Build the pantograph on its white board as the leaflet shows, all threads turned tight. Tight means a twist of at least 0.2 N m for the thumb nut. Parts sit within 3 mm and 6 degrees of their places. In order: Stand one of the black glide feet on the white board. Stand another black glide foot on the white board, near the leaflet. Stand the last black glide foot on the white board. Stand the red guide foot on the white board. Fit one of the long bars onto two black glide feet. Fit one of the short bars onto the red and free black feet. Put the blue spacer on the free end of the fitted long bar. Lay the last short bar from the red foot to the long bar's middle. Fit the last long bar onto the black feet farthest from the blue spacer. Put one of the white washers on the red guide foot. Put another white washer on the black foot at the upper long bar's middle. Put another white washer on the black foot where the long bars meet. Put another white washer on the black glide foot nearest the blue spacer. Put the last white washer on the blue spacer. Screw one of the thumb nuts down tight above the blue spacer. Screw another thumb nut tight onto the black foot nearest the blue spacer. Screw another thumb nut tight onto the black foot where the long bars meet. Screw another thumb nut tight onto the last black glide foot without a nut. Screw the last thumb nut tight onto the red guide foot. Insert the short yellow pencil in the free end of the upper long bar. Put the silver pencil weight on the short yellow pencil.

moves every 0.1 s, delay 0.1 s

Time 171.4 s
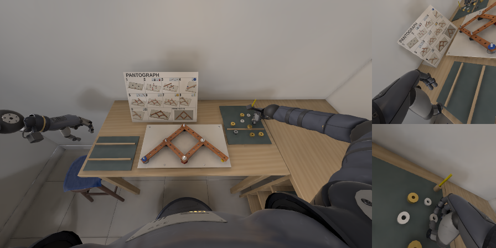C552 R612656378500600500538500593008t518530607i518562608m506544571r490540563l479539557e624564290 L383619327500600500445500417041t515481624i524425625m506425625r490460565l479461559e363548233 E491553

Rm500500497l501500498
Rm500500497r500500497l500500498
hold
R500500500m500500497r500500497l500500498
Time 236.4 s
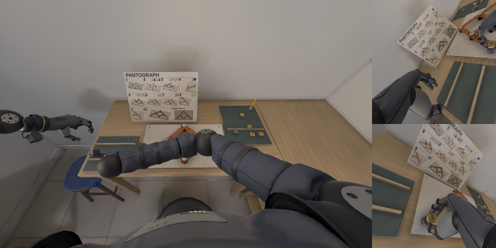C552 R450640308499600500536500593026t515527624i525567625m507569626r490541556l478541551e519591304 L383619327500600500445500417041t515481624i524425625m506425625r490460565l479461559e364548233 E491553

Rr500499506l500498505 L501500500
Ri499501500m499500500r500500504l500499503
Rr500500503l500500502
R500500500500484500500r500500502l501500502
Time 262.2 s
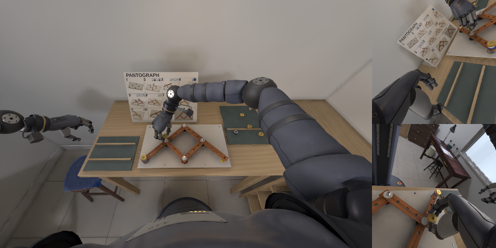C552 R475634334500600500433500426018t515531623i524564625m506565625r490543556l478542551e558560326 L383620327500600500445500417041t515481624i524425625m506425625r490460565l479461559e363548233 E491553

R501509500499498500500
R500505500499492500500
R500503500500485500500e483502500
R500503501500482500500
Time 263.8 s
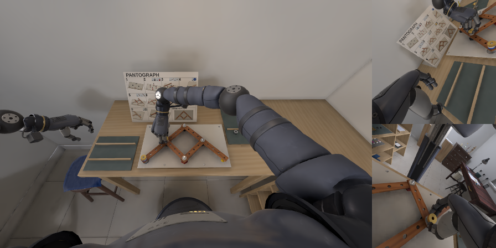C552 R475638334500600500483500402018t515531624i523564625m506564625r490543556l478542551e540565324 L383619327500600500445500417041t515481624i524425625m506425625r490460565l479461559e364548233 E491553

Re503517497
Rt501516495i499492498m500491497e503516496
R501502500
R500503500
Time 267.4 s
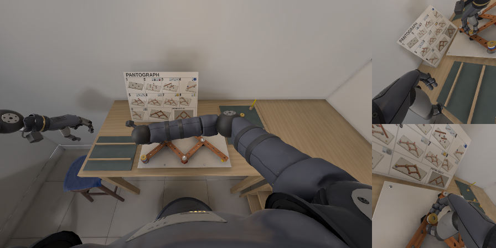C552 R474640333500600501537499593029t515525625i523569625m507569625r490541562l479540556e545582319 L383619327501600500444500417041t515481624i524425625m506425625r490460565l479461559e364548233 E491553

R503500498499448500500r500500502l500500502
R502499499499447500500
R501499500500447501500r500500502
R501500500500447501500r500500502l500500501e541476504
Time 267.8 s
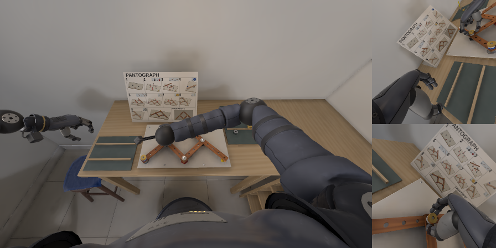C552 R475640333501600500459500591029t515524625i523569625m507569625r490541564l478540558e563573323 L383619327500600500444500417041t515481624i524425625m506425625r490460565l479461559e363548233 E491553

R502499500500447501500
R501499501499453501500e517466505
R501499501499460500500r500499501
R500499501500464500500l501499501
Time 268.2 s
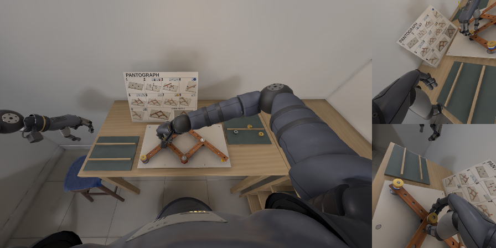C552 R475640332501600500409501542030t515524625i523569626m507569625r490541565l478540559e571559325 L383619327500600500445500417041t515481624i524425625m506425625r490460565l479461559e363548233 E491553

R499499501500470501500
R500499502500477501500e486475504
R500499502500481501500e497498501 Le500498501
R500499501500481500500e508520498
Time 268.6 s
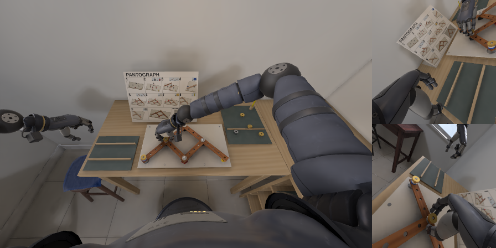C552 R476639333500600500400500505030t515524625i523569626m507569625r490540566l479539560e567550327 L383619327500600500445500417041t515481624i524425625m506425625r490460565l479461559e364547233 E491553

R501500500500480500500
R501501500500476500500e508539494
R499500501500468500500e499547492
R500500501500463500500t500502500i500498500m500499500
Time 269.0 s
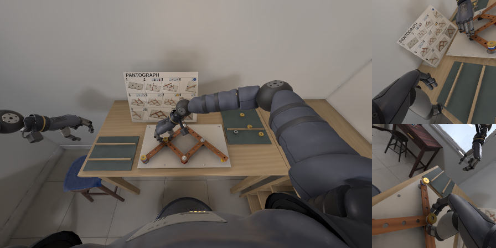C552 R475639334500600500406500467030t515524625i523569626m507569625r490540566l479539560e569566324 L383619327500600500444500417041t515481624i524425625m506425625r490460565l479461559e363547233 E491553

R500500500500457500500t500505499
R500500500500450500500t500502500
R499500500500447500500t500505500i500494500m500495500
R499500500500447500500
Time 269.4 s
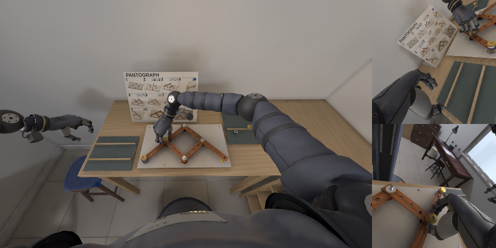C552 R475639334499600499451499413024t515528624i523567626m507567625r490540566l479539560e552572323 L383619327500600500445500417041t515481624i524425625m506425625r490460565l479461559e363547233 E491553

R499499500500462499500t500504500i500494500m500495500
R500499501501483499500t500502499i500497499m500499500
R502500501501510499500t501514496i499492498m500495498r500501498l500501498e512497502
R503500501501536499500t501522493i498489496m499492496r500500497l500500497
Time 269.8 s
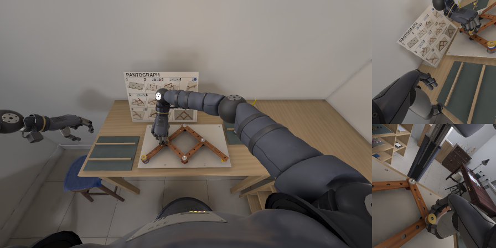C552 R475639334500600499475499403020t515529624i524564626m507564625r490540566l479539559e544572323 L383619327501600500444500417041t515481624i524425625m506425625r490460565l479461559e364547234 E491553

R502500501501550500500t502523492i498488496m499491496l501500497e555501504
R502500500501554500500t504524491i498486495m499490495r500500497l501500497
R501499499500550500500t504526490i498485495m500488495r500500497e547493500
R500499499500544501500t505525490l500500498e535484501
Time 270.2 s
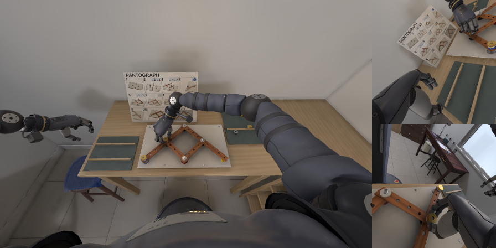C552 R475639334501600500416501446017t514532624i524564626m506564625r491540562l479539556e565571324 L383619327500600500444500417041t515481624i524425625m506425625r490460565l479461559e363547233 E491553

R500500500500540501500r500500497l500500498
R501499500500534501500l500500498e515475503
R501499499500528500500
R500500499500526500500i497485494r499501498l500501498e499476504
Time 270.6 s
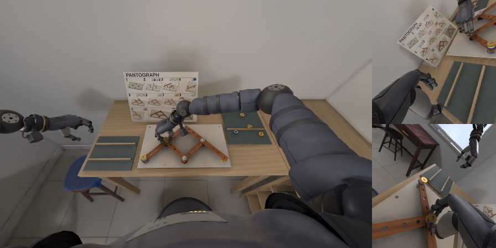C552 R475639333500600500400500496017t515532624i525564626m506564625r491540559l479539553e572561325 L383619327500600500445500417041t515481624i524425625m506425625r490460565l479461559e363547233 E491553

R500500499500525500500
R501500498500527500500
R500500498500531500500r500501499l500501499
R500499499500533500500
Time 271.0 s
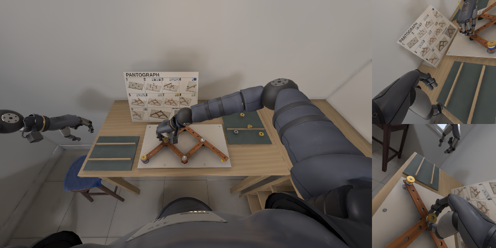C552 R475639333500600500407500537016t514532624i525563625m506564625r490541557l479541552e573562324 L383619327500600500444500417041t515481624i524425625m506425625r490460565l479461559e364547233 E491553

R500499499500539500500
R499500499500547500500t506525490i496485495r500501499l500501499e483530495
R499500500500552500500
R499499500500554500500
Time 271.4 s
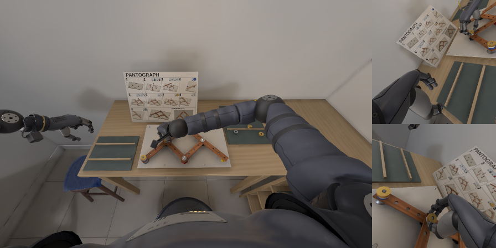C552 R475639333499600500450500587017t515532624i524564625m506564625r490542556l478542551e567576322 L383619327500600500445500417041t515481624i524425625m506425625r490460565l479461559e363547233 E491553

R499499500500555499500e455526492
R499499500500554499500
R499499500500554499500t502513496i499492498m500494498e452521487
R499499500500554499500t500501500i500501500m500501500e452514487
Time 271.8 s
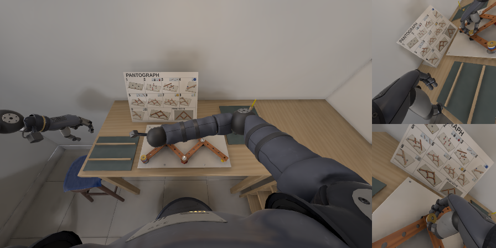C552 R475639333499600500530500596017t516531624i524564625m506563625r490542556l478542551e548586317 L383619327500600500445500417041t515481624i524425625m506425625r490460565l479461559e363547233 E491553

R499499500500542499500t500499500i500502500m500502500e463503491
R500500499499520499500t501498500i500503500m500503500
R501500499499505499500t501497500i500504500m500503500
Rt501495500i500504500m500504500r500499502l500499501
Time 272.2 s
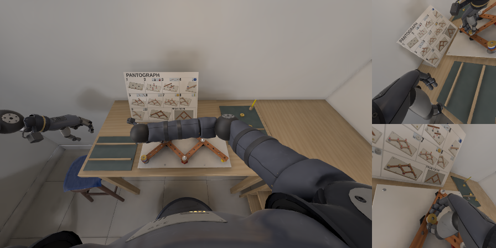C552 R475640333500600500563500578024t516528624i524567626m506567625r490542556l478542551e539588315 L383620327500600500444500417041t515481624i524425625m506425625r490460565l479461559e364547233 E491553

Rt500496500i500502500m500503500r500497503l501497503
R499500500500490500500m500501500r500499506l500499504e506489508
R499500500500469500500t499499500r500499504l500499503e521476517
R502500500500453500500r500500503l500499506
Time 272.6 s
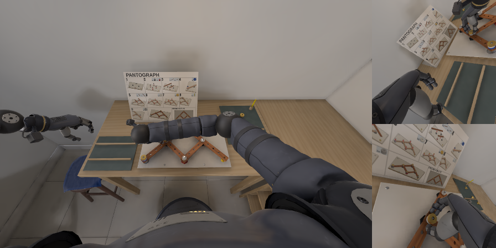C552 R475639333500600501545499589030t516524624i524569626m506569625r490540561l478540554e543582318 L383619327501600500444500417041t515481624i524425625m506425625r490460565l479461559e364547233 E491553

R503500499499448500500r500500502
R503500499499447500500r500500502
R501499500500447500500r500500502
R500499500500447500500r500500502l501500501e541476505
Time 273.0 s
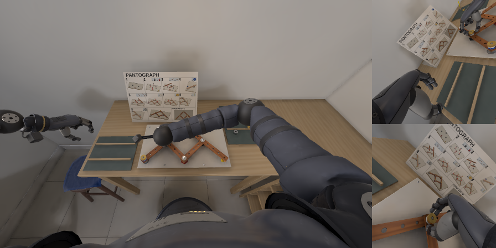C552 R475639333501600500467500594030t515524624i524569626m506569625r490540564l478539559e561574323 L383619327500600500444500417041t515481624i524425625m506425625r490460565l479461559e363547233 E491553

R501500500499447501500r500500502
R501500500499450501500e524469504
R501499500500457501500
R500499501500463501500
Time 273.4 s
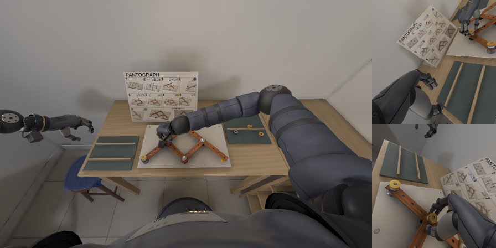C552 R475639333501600500412500547030t515524624i524569626m506569625r490540566l479539560e571560325 L383619327500600500445500417041t515481624i524425625m506425625r490460565l479461559e363547233 E491553

R499499501499468501500e486459506
R500499502499475501500e482465505
R500499503500480500500e491487502
R500500501501481500500e505512499
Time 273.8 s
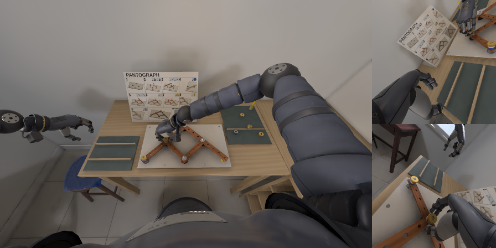C552 R476639334500600500400500508030t515524624i524569626m506569625r490540566l479539560e567548327 L383619327500600500445500417041t515481624i524425625m506425625r490460565l479461559e364547233 E491553

R500499499500481500500e511529497 L501499500
R501500500499479500500
R500501500500472500500e504543493
R499500500500465500500e494545492
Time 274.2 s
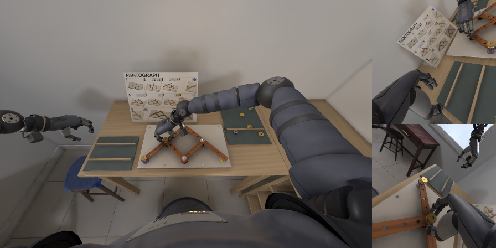C552 R475639333500600500404500473030t515524624i524569626m506569625r490540566l479539560e569563325 L383619327500600500444500417041t515481624i524425625m506425625r490460565l479461559e363547233 E491553

R501500501500460500500t500501500i500499500
R500500501500454500500t501508499i499495499m500497499r500500499l500500499
R499500500500449500500t500505500i500494500m500495500r500500501l500501500
R499500499500446500500t500504500i500495500e443498498
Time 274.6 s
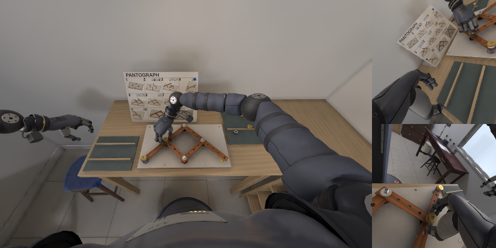C552 R475639334500600499442499418023t516529624i524566625m506567625r490540565l479539559e555573323 L383619327500600500445500417041t515481624i524425625m506425625r490460565l479461559e363547233 E491553

R500500500500452500500t499503501i500501500m500496501
R500499501501472500500t500506498i499498499m500498499r500500499
R501500500501496499500t501517494i499492497m500494497r500500497l500500498
R502501500501524499500t502527489i498486496m500490495
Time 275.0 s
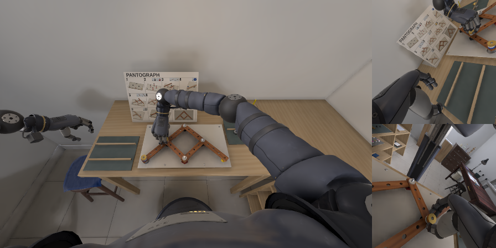C552 R475639334500600499481499402019t516530624i523564625m506564625r490540565l479540559e542572322 L383620327500600500444500417041t515481624i524425625m506425625r490460565l479461559e364547233 E491553

R502500500501545499500t502526490m500489495r500500497l501500497e550501505
R501499500500552500500t502526490i498487496m500488495r500500497
R501500500500552500500t503525490r500500497l501501498e552495500
R501500500501547500500r500500497l500500498
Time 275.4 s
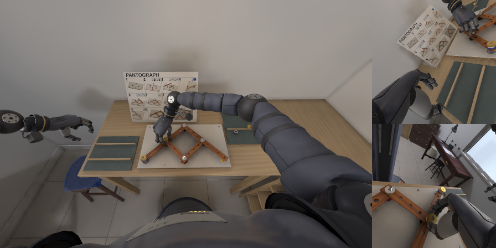C552 R475640333501600499420500440017t515531624i524563625m507565625r490540562l479540556e563571324 L383619327500600500444500417041t515481624i524425625m506425625r490460565l479461559e363547233 E491553

R501500500501542500500r500500497l500500498e529479502
R501500500501537501500
R501500500500530501500t504525490m499487495r500501497l500501498e510477503
R500499500500525500500e501475504
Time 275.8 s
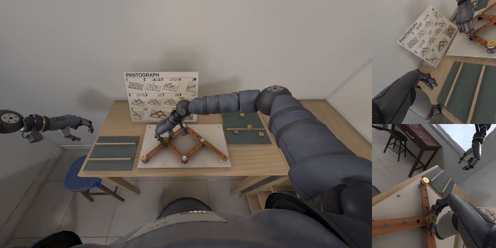C552 R475640333500600500400500491017t515531624i524563625m507565625r491540559l479540554e572562325 L383619327500600500445500417041t515481624i524425625m506425625r490460565l479461559e363547233 E491553

R500500500500524500500
R501500499500525500500r499501499l500501498
R501500499500528500500
R500500499500532500500e505524495
